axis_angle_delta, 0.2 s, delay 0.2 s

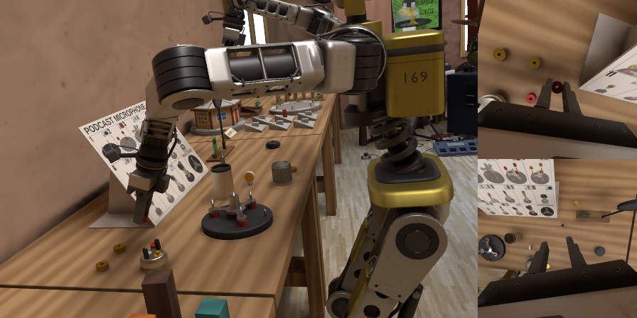R 448 -317 1149, 32 9 -94, 28 -96 0, 35. L 536 194 881, 37 2 -93, 6 -100 0, 20. Base. Camera 29 1023 1256, 28 -92 -28, -96 -26 -13

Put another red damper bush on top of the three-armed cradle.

right position: 0.0 0.0 0.0
left position: -9.0 -3.9 2.8; rotation: 0.01 0.04 -1.00 11.7; gripper: 1.0
base: 0.0 0.0 0.0
